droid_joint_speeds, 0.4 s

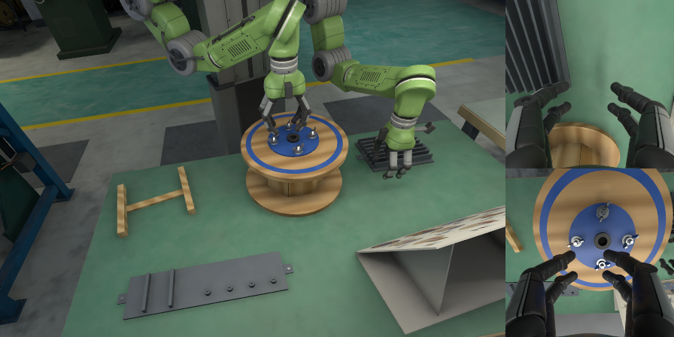R joints -32 -62 88 91 109 161 68, 292 -66 234, 0 0 -100, 29 96 0, 40, tips 18 -28 147, 18 28 147, -18 28 147, -18 -28 146. L joints 0 -9 19 96 128 137 -75, 421 198 69, -1 0 -100, 92 -38 -1, 60, tips 18 38 146, 18 -38 146, -18 -38 147, -18 38 147. Torso joints 806. Base. Camera 824 -364 660, -68 25 -68, 42 90 -9

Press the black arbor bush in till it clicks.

[0.85, 0.07, 0.05, -0.07, -0.15, 0.16, -1.00, 0.67, 0.000, 0.000, 0.000, 0.000, 0.000, 0.000, 0.000, 0.000, 0.000, 0.000, 0.000, 0.000, 0.00, 0.00, -0.01, 0.00, 0.00, 0.00, 0.00, 0.52, 0.000, 0.000, 0.000, 0.000, 0.000, 0.000, 0.000, 0.000, 0.000, 0.000, 0.000, 0.000, 0.000, 0.000, 0.000, 0.000]
